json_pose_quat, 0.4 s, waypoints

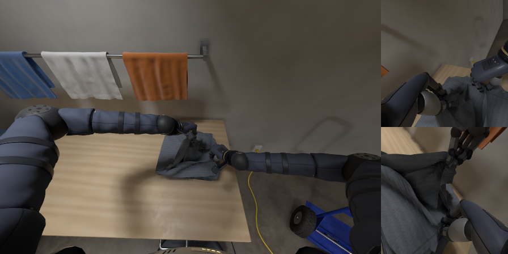R 497 -123 869, 15 7 -99, 88 44 17, 0, tips 16 40 126, 21 53 126, 6 49 125, -12 47 122, -27 49 110. L 535 -11 987, 0 -17 -98, -81 58 -10, 0, tips 15 -40 125, 19 -55 127, 4 -54 125, -13 -47 122, -28 -49 109. Base. Head 0 46. Camera 131 0 1495, 70 0 -72, 0 -100 0
{"right": {"position": [0.497, -0.123, 0.869], "rotation": [0.045, 0.523, 0.848, 0.071], "gripper": 0.000, "thumb": [0.016, 0.040, 0.126], "index": [0.021, 0.053, 0.126], "middle": [0.006, 0.049, 0.125], "ring": [-0.012, 0.047, 0.122], "little": [-0.027, 0.049, 0.110]}, "left": {"position": [0.535, -0.011, 0.987], "rotation": [0.039, 0.450, -0.889, 0.078], "gripper": 0.000, "thumb": [0.015, -0.040, 0.125], "index": [0.019, -0.055, 0.127], "middle": [0.004, -0.054, 0.125], "ring": [-0.013, -0.047, 0.122], "little": [-0.028, -0.049, 0.109]}, "base": [0.000, 0.000, 0.000], "head": [0.001, 0.801]}

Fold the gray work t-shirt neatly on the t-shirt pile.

{"right": {"position": [0.500, -0.123, 0.869], "thumb": [0.020, 0.076, 0.108], "index": [0.019, 0.031, 0.116], "middle": [0.005, 0.040, 0.121], "little": [-0.028, 0.050, 0.110]}, "left": {"position": [0.536, -0.011, 0.986], "rotation": [0.040, 0.455, -0.887, 0.072], "thumb": [0.019, -0.076, 0.107], "index": [0.020, -0.034, 0.117], "middle": [0.005, -0.044, 0.120], "ring": [-0.013, -0.047, 0.121]}, "base": [0.000, 0.000, -0.001], "head": [0.001, 0.802]}
